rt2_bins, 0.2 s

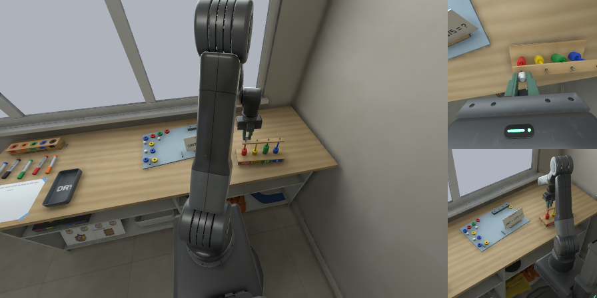R 470 -246 168, 0 0 -100, -11 -99 0, 17. Base. Head -11 49. Camera -92 -17 764, 64 -13 -75, -20 -98 0

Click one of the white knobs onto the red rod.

0 128 128 126 128 128 128 255 128 128 128 128 128
